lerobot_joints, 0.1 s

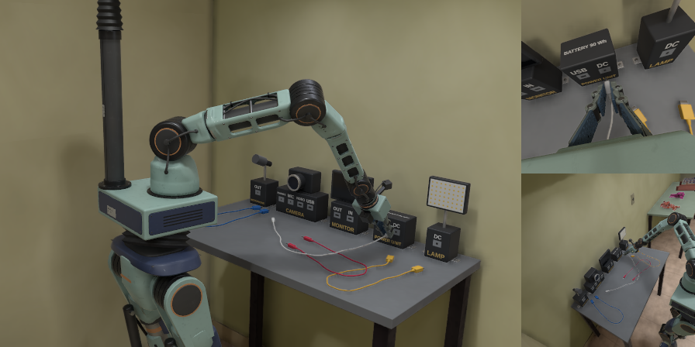R joints 51 68 36 90 -8 -4 -43, 705 -208 73, 69 9 -71, 12 -99 0, 12. Torso joints 437. Base. Camera -739 -1266 687, 63 74 -24, 77 -64 3
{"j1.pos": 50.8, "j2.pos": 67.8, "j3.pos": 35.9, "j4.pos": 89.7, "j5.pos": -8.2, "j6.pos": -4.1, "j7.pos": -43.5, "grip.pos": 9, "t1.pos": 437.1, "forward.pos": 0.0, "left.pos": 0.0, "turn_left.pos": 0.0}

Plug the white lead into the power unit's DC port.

{"j1.pos": 49.0, "j2.pos": 68.5, "j3.pos": 35.3, "j4.pos": 87.0, "j5.pos": -8.1, "j6.pos": -2.7, "j7.pos": -43.3, "grip.pos": 0, "t1.pos": 437.1, "forward.pos": -0.2, "left.pos": -0.1, "turn_left.pos": 0.0}
